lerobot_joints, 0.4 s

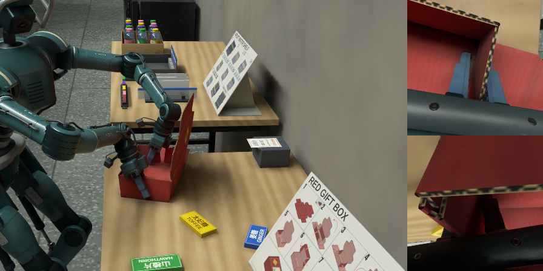R joints 81 28 -105 105 47 -79 85, 496 -114 809, 46 -15 -87, 1 99 -16, 18. L joints 81 27 -102 78 103 -85 51, 447 130 798, -35 -2 -93, -3 100 -1, 14. Torso joints 355. Base. Camera 842 -1582 1682, -11 91 -41, 99 13 4
{"right_j1.pos": 80.8, "right_j2.pos": 28.5, "right_j3.pos": -105.1, "right_j4.pos": 104.7, "right_j5.pos": 47.2, "right_j6.pos": -79.1, "right_j7.pos": 84.6, "right_grip.pos": 17, "left_j1.pos": 81.0, "left_j2.pos": 26.6, "left_j3.pos": -101.7, "left_j4.pos": 77.6, "left_j5.pos": 102.5, "left_j6.pos": -85.2, "left_j7.pos": 50.8, "left_grip.pos": 13, "t1.pos": 354.8, "forward.pos": 0.0, "left.pos": 0.0, "turn_left.pos": 0.0}

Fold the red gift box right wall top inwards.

{"right_j1.pos": 80.3, "right_j2.pos": 29.1, "right_j3.pos": -104.3, "right_j4.pos": 105.6, "right_j5.pos": 46.5, "right_j6.pos": -79.2, "right_j7.pos": 86.8, "right_grip.pos": 13, "left_j1.pos": 80.8, "left_j2.pos": 26.5, "left_j3.pos": -101.8, "left_j4.pos": 77.4, "left_j5.pos": 102.4, "left_j6.pos": -85.0, "left_j7.pos": 50.7, "left_grip.pos": 13, "t1.pos": 355.0, "forward.pos": 0.0, "left.pos": -0.1, "turn_left.pos": 0.0}
